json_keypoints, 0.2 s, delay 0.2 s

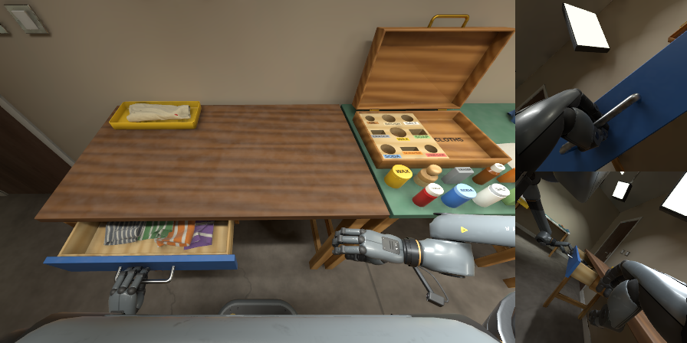R 284 -237 846, 16 53 -83, 23 80 56, 34, tips 17 21 124, 26 72 124, 6 72 124, -15 72 121. L 251 342 759, 92 2 -40, -40 -2 -92, 0, tips 16 -41 122, 24 -49 122, 6 -48 122, -13 -54 119. Base. Head 0 52. Camera 123 1 1414, 62 0 -79, 0 -100 0
{"right": {"points": [264.2, -301.3, 945.7, 277.6, -259.1, 830.9, 290.3, -215.8, 861.1], "thumb": [17.0, 21.2, 123.5], "index": [25.8, 71.6, 124.3], "middle": [5.6, 72.4, 124.3], "ring": [-14.9, 72.4, 120.8]}, "left": {"points": [141.2, 340.2, 807.6, 247.0, 342.0, 750.3, 255.1, 342.3, 768.6], "thumb": [15.5, -40.9, 121.8], "index": [23.7, -48.6, 121.8], "middle": [5.6, -48.5, 122.3], "ring": [-13.2, -53.7, 119.3]}, "base": [0.0, 0.0, 0.000], "head": [0.002, 0.907]}

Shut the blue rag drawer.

{"right": {"points": [266.4, -300.8, 945.1, 279.6, -258.5, 830.3, 292.3, -215.1, 860.6], "thumb": [17.1, 20.6, 123.0], "index": [25.9, 71.6, 124.3], "ring": [-15.3, 72.4, 120.8]}, "left": {"points": [186.4, 339.8, 812.0, 292.0, 341.2, 754.2, 300.1, 341.5, 772.5], "thumb": [20.7, -64.4, 111.0], "index": [23.2, -40.2, 117.9], "middle": [5.6, -45.9, 120.7], "ring": [-13.6, -54.2, 119.5]}, "head": [0.004, 0.906]}
